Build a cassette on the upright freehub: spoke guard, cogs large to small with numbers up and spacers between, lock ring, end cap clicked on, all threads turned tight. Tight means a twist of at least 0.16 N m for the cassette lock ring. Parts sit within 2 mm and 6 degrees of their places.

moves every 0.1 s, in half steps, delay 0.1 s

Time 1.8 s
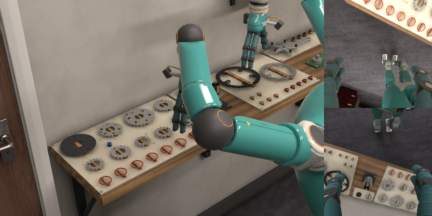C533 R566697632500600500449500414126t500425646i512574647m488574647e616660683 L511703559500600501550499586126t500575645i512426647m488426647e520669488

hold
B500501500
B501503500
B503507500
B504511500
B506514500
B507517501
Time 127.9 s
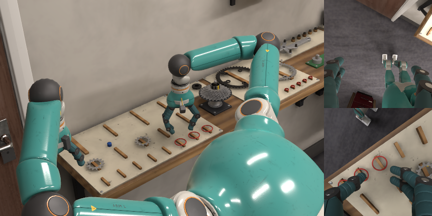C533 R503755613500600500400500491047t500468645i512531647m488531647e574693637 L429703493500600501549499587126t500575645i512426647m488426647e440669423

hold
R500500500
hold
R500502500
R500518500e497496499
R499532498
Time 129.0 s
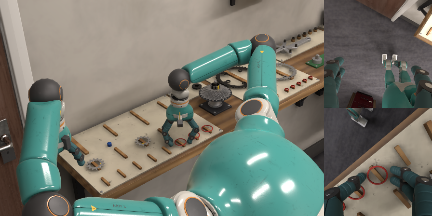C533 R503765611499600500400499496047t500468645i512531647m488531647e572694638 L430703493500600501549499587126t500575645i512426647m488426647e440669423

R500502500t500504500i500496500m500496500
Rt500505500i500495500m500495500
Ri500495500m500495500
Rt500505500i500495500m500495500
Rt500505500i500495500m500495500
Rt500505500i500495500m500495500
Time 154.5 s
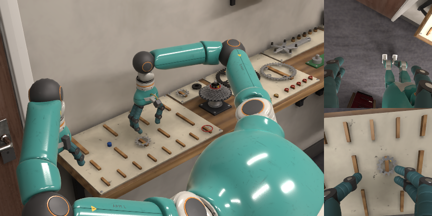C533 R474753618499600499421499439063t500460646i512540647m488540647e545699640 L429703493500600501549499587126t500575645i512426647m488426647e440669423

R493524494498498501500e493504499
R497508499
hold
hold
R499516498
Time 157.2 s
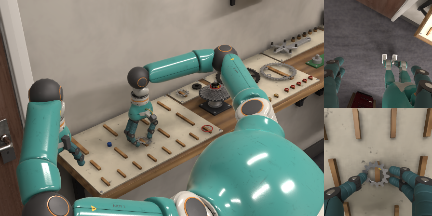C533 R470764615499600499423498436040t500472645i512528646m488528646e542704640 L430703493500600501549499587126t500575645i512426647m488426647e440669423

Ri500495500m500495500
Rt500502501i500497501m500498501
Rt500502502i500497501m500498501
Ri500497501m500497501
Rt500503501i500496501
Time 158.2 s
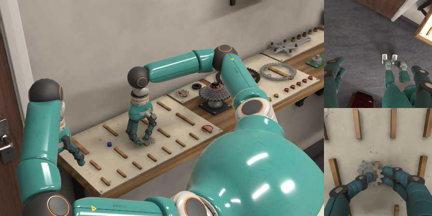C533 R470764615499600499423498436016t500483646i512516647m488517646e542704640 L430703493500600501549499587126t500575645i512426647m488426647e440669423

Rt500478500i500523500m500522500
Rt500481500i500520500m500519500
Rm500513500
hold
hold
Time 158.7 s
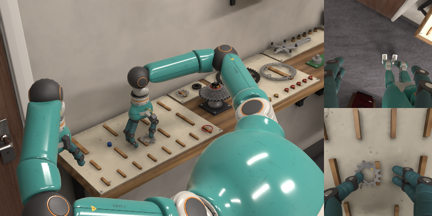C533 R470764615499600499423498436059t500462646i512537647m488537647e542704640 L430703493500600501549499587126t500575645i512426647m488426647e440669423

Rt500499500
hold
R500494500
R500490500
R500492500
hold
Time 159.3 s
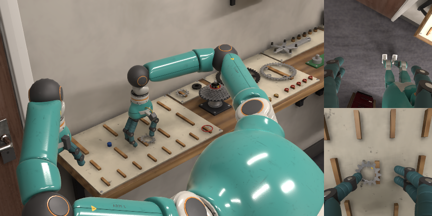C533 R470763615499600499423498436063t500460646i512539647m488539647e542703640 L430703493500600501549499587126t500575645i512426647m488426647e440669423

hold
R500482500t500497500i500503500m500503500
R501466502t500495500i500504500m500504500
R509480509500502500500m500504500
R516504517
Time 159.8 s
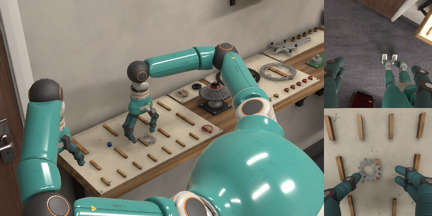C533 R471758615499600499423498436068t500457646i512542647m488542647e542702639 L430703493500600501549499587126t500575645i512426647m488426647e440669423

R513522514500502500500
R505532506
R500532500
R497524497
R492512493
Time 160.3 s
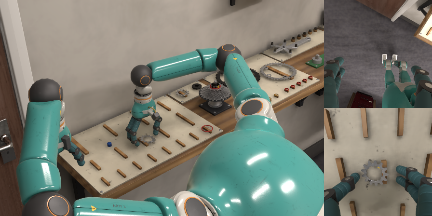C533 R473765617499600499422498437071t500455646i512543647m488543647e545703640 L429703493500600501549499587126t500575645i512426647m488426647e440669423

R487504491
R485504487
R485502487t500503500
R485502487
R486502489t500504500
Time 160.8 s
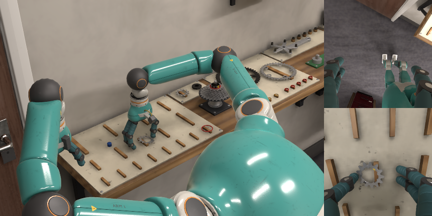C533 R469765615499600499422499437073t500453646i512543647m488543647e541705640 L430703493500600501549499587126t500575645i512426647m488426647e440669423

R490502493
R497502499
R504498505t500504500
R508494507502500499500
R511492510t500501500
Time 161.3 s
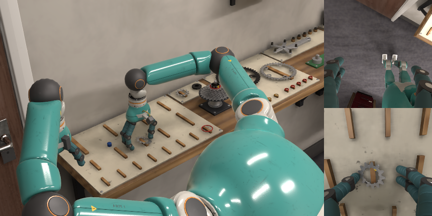C533 R469765614499600499422499437070t500457645i512543647m488543647e539705639 L430703493500600501549499587126t500575645i512426647m488426647e440669423

R510492508t500499500
R507494506t500498500
hold
R500500500
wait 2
R502504499
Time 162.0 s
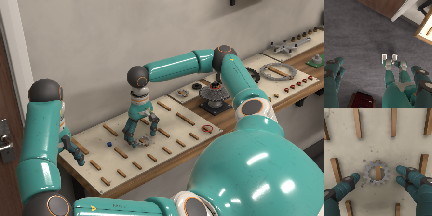C533 R470763616500600500422500437071t500456645i512543647m488543647e541704640 L430703493500600501549499587126t500575645i512426647m488426647e440669423

R503508501498500501500
R503510501
R500508500
R500504500
hold
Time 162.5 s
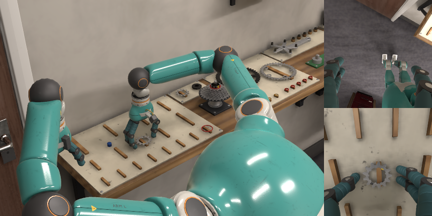C533 R471765616499600499422499437071t500456645i512543647m488543647e542705640 L430703493500600501549499587126t500575645i512426647m488426647e440669423

Rt500504500i500496500m500496500
Rt500505500i500495500m500495500
R500502500
Rt500505500i500495500m500495500
Rt500505500i500495500m500495500
Rt500505500i500495500m500495500
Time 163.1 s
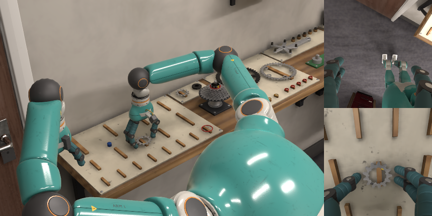C533 R471765616499600499422499437064t500459645i512539647m488539647e542705640 L430703493500600501549499587126t500575645i512426647m488426647e440669423

Rt500505500i500495500m500495500
Rt500505500i500495500m500495500
Rt500505500i500495500m500495500
Rt500505500i500494500m500495500
Rt500501500i500494500m500500499
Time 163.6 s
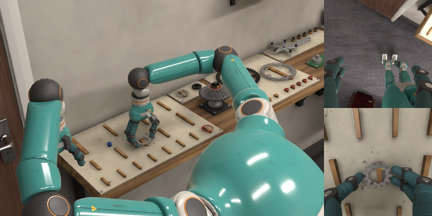C533 R471765616499600499422499437053t500463646i512533647m488532647e542705640 L430703493500600501549499587126t500575645i512426647m488426647e440669423

Rt500502500i500499500m500499500
Rt500506499i500497499m500496499
Rt500509498i500495498m500493499
hold
Rt500509499i500494499
R499498498
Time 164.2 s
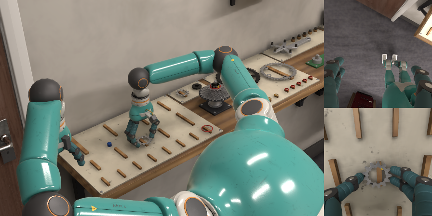C533 R471765616499600499422499437050t500464645i512531646m488531646e542705640 L430703493500600501549499587126t500575645i512426647m488426647e440669423

R500496500
R500494500
hold
Rt500507499i500494499m500494499
Rt500505499i500494499m500494499
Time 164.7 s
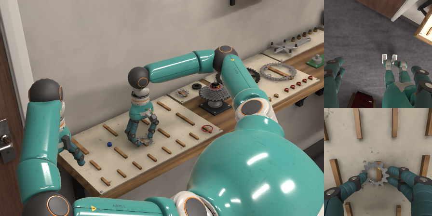C533 R471764616499600499422499437038t500471645i512527646m488526646e542704640 L430703493500600501549499587126t500575645i512426647m488426647e440669423

Rt500503501i500497501m500497501
Rt500502501i500497501m500498501
Rt500502501i500497501m500498501
Rt500493501i500507501m500508501
Rt500482500i500518500m500517500
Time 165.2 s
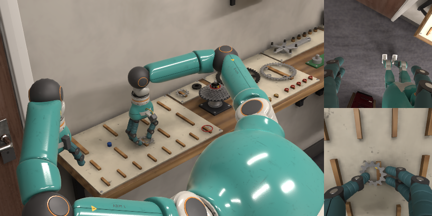C533 R471764616499600499422499437029t500476645i512522647m488522646e542704640 L430703493500600501549499587126t500575645i512426647m488426647e440669423

Rt500478500i500521499m500518500
Rt500481499i500513499
R500500500t500493500i500505500
Rt500501500m500502500
R500498500t500505500i500499500
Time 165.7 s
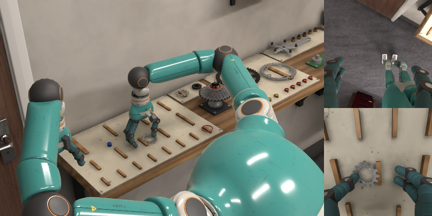C533 R471764616499600499422499437069t500454645i512540646m488539646e542704640 L430703493500600501549499587126t500575645i512426647m488426647e440669423

R500494500t500504500i500499500
R500490500t500503500
R500492500
hold
hold
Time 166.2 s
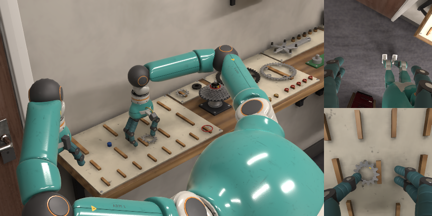C533 R471763616499600499422499437064t500459645i512540647m488540646e542704640 L430703493500600501549499587126t500575645i512426647m488426647e440669423

R500496500t500499500i500501500m500501500
R500482500t500496500i500504500m500504500
R503468501
R510478508
R518500516501502502500
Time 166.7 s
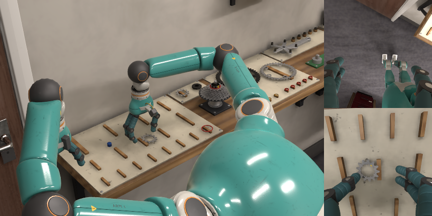C533 R471758616499600499422499437070t500456645i512543647m488542646e542703640 L430703493500600501549499587126t500575645i512426647m488426647e440669423

R518520516
R509528511
R502530504
R497526499
R495516494
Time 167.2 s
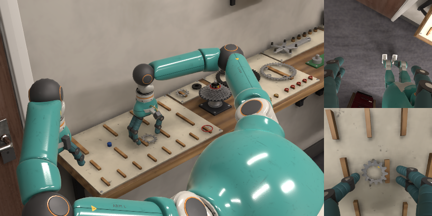C533 R474764618498600499422498438071t500455645i512543647m488543646e546704640 L430703493500600501549499587126t500575645i512426647m488426647e440669423

R489506490
R485502487
R486502489
R486502489
R484500490
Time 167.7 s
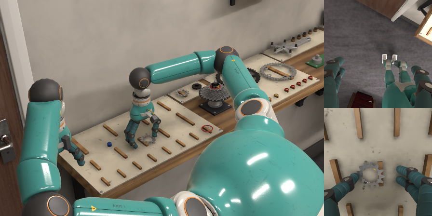C533 R471765616499600500421499438072t500454645i512543647m488543646e543705640 L430703493500600501549499587126t500575645i512426647m488426647e440669423

R483500488t500502501
R486502489
hold
hold
R503498503t500503500
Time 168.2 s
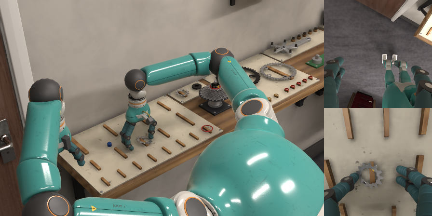C533 R468765614499600500421499438073t500453646i512543647m488543646e539706639 L430703493500600501549499587126t500575645i512426647m488426647e440669423

R508494507500500500500t500504500
R511492510
R510490508501500497500t500500499
R507494506t500499500
Rt500498500
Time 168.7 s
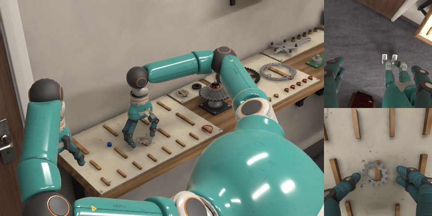C533 R470763615500600500422500438070t500457646i512543647m488543646e541705640 L430703493500600501549499587126t500575645i512426647m488426647e440669423

hold
hold
R500482500
R500470500
R499482498499502503500
R498506496497504503500e504494500
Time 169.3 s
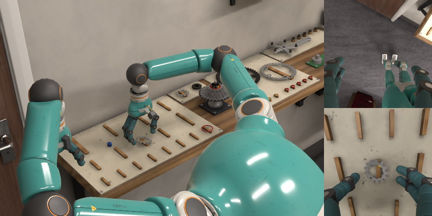C533 R470760616500600500421500438071t500455646i512543647m488543646e541704639 L430703493500600501549499587126t500575645i512426647m488426647e440669423

R499522498
R497528499
R497526497
R493514494
R490506493
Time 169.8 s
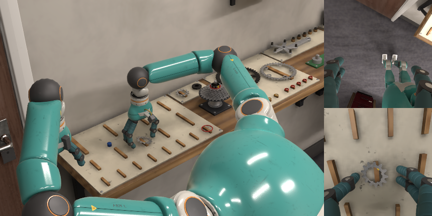C533 R470765615499600499420498439071t500455646i512543647m488543646e541705640 L430703493500600501549499587126t500575645i512426647m488426647e440669423

R490502492
R492502493t500502500
hold
R504498505500500500500
R510494508t500503500
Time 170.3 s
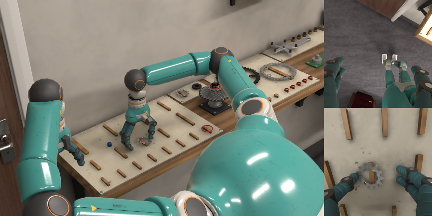C533 R468765613499600499420499439073t500454646i512543647m488543646e539705639 L430703493500600501549499587126t500575645i512426647m488426647e440669422

R513492509502500499500t500501500
R510492508
R506494504
R503498501499500498500
hold
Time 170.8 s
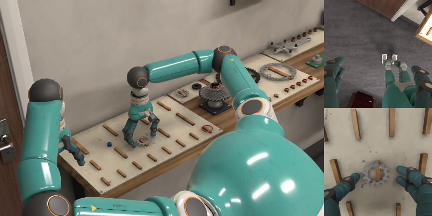C533 R470763615499600500421500439071t500456646i512543647m488543646e541704640 L430703493500600501549499587126t500575645i512426647m488426647e440669422

hold
R501502502499498503500
R502506504499496503500
R502510504
R501510502
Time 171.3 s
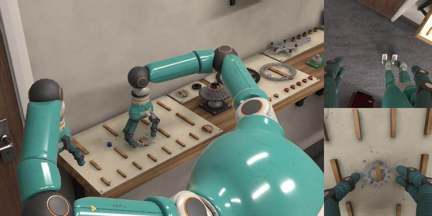C533 R471764616499600499421499438071t500456646i512543647m488543646e542705640 L430703493500600501549499587126t500575645i512426647m488426647e440669422

hold
hold
Rt500505500i500495500m500495500
hold
Ri500495500m500495500
R499502498t500505500i500495500m500495500
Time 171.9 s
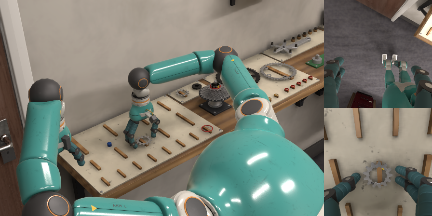C533 R471765616499600500422499438066t500457646i512540647m488540646e542705640 L430703493500600501549499587126t500575645i512426647m488426647e440669422

Rt500505500i500495500m500495500
Rt500505500i500495500m500495500
Rt500505500i500495500m500495500
Rt500505500i500495500m500495500
Rt500505500i500495500m500495500
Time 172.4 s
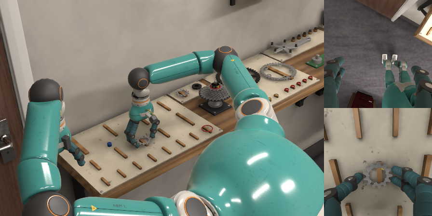C533 R471765616499600500422499438055t500462646i512533647m488533647e542705640 L430703493500600501549499587126t500575645i512426647m488426647e440669422

Rt500505500i500495500m500495500
Rt500502500i500499500m500499500
Rt500505499i500497499m500498499
Rt500509498i500495499m500495499
hold
Rt500509499i500494499
R500498500m500494499
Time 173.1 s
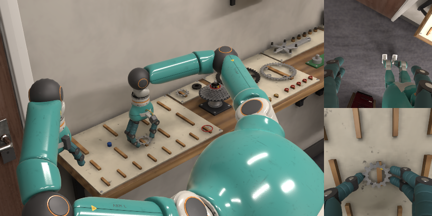C533 R471765616499600500422499438050t500464645i512531647m488530646e542705640 L430703493500600501549499587126t500575645i512426647m488426647e440669422

R500496500
R500494500
R500494500
Rt500507499i500494499m500494499
Rt500505499i500494499m500495499
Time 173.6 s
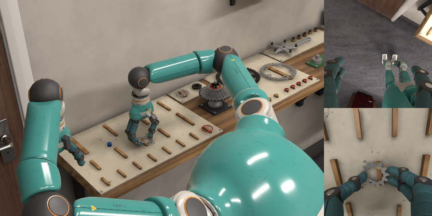C533 R471764616499600499422499438038t500471645i512526646m488526646e542705640 L430703493500600501549499587126t500575645i512426647m488426647e440669422

Rt500503501i500497501m500497501
Rt500502501i500498501
Rt500502501i500498501m500498501
Rt500504501i500496501m500497501
Rt500498500i500503500m500503500
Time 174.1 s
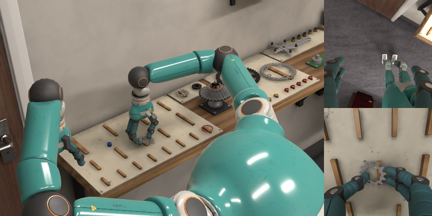C533 R471764616499600499422499438029t500476645i512522646m488522646e542705640 L430703493500600501549499587126t500575645i512426647m488426647e440669422

Rt500489500i500513500m500513500
Rt500482500i500519500m500519500
Ri500516500
hold
hold
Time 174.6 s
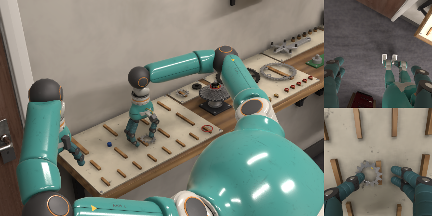C533 R471764616499600499422499438056t500463646i512535647m488535647e542705640 L430703493500600501549499587126t500575645i512426647m488426647e440669422

hold
R500496500
R500490500
R500490500
hold
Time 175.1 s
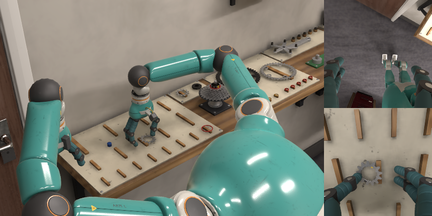C533 R471763616499600499422499438063t500460646i512539647m488539647e542704640 L430703493500600501549499587126t500575645i512426647m488426647e440669422

hold
R504500505500494500500
R510498508500488500500
R513498509500486500500
R511500510500488500500
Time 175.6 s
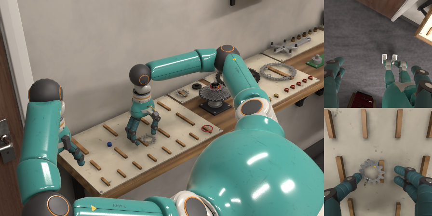C533 R472762617499600499425499434063t500460646i512539647m488539647e543704640 L430703493500600501549499587126t500575645i512426647m488426647e440669422

R509504509498490501500
R508508507498492501500
R504512505500494500500
R500516500
R495512494
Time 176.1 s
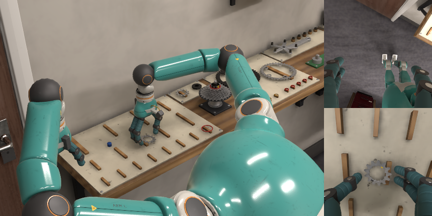C533 R474764619499600499431498428063t500460646i512539647m488539647e546704640 L430703493500600501549499587126t500575645i512426647m488426647e440669422

R491504489
R487504486
R487502486
R487502486t500502500
R487502486
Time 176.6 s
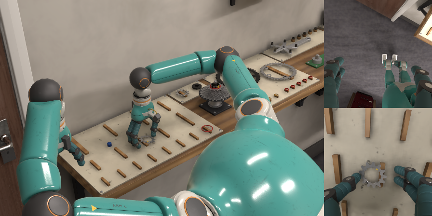C533 R472765616499600499431499428065t500458645i512539647m488539647e543705640 L430703493500600501549499587126t500575645i512426647m488426647e440669422

R487502486t500503500
R488502488
R496500495
R503498503t500503500
R508494507500500500500
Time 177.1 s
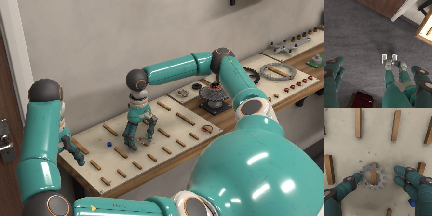C533 R469765613499600499431499428063t500460645i512539647m488539647e540706639 L429703493500600501549499587126t500575645i512426647m488426647e440669422

R508490507501500497500t500499500
Rt500499500
R501498502502500499500
hold
hold
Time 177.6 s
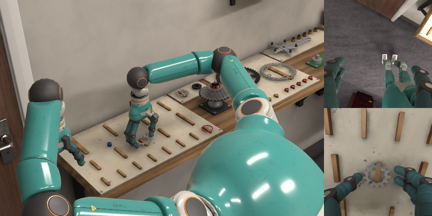C533 R471764615500600500431500428062t500460645i512539647m488539647e541705640 L430703493500600501549499587126t500575645i512426647m488426647e440669422

R501500502498504501500
R499502503498508501500
R499502503499510503500
R499502503499508503500
R499502503498508501500
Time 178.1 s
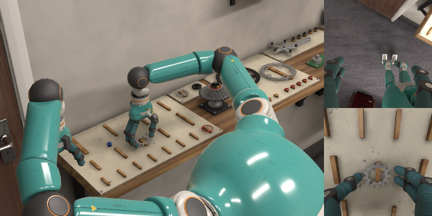C533 R471764615499600499427499432062t500460645i512539647m488539647e541705640 L430703493500600501549499587126t500575645i512426647m488426647e440669422

R499502503498508501500
R498504501499506503500
R497506499499506503500
R499506498
R497506497
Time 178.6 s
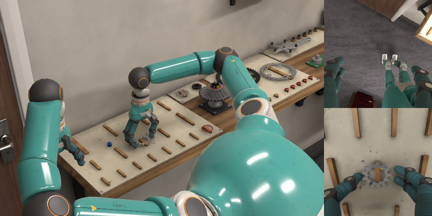C533 R470765615497600498423497436063t500460645i512539647m488539647e542706640 L430703493500600501549499587126t500575645i512426647m488426647e440669422

Rt500504500i500496500m500496500
R499506498i500495500m500495500
hold
Rt500505500i500495500m500495500
Rt500505500i500495500m500495500
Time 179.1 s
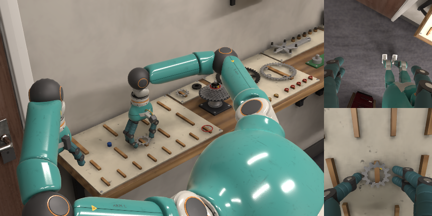C533 R470765615498600499423497437059t500459645i512535647m488535647e542706640 L430703493500600501549499587126t500575645i512426647m488426647e440669423

Rt500505500i500495500m500495500
Rt500501500i500495500m500495500
Ri500495500m500495500
Ri500495500m500495500
Ri500499500m500495500
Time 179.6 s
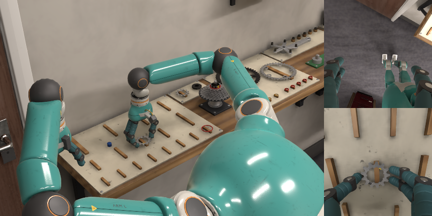C533 R470765615498600499423497436052t500459645i512528647m488528647e542706640 L430703493500600501549499587126t500575645i512426647m488426647e440669422

Ri500499500m500499500
Rt500506500i500497499m500498499
Rt500509499i500494498m500496498
hold
Rt500509499i500495499m500495499
R499502498
R499500498
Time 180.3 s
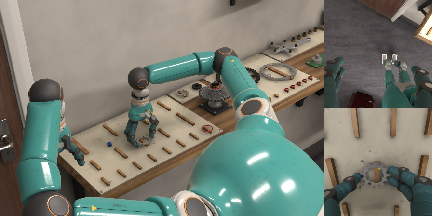C533 R470765615498600499423497436050t500460645i512527646m488526646e542706640 L430703493500600501549499587126t500575645i512426647m488426647e440669423

R499498498i500495499
R500496500
hold
Rt500508499i500493499m500495499
Rt500507499i500494499m500495499
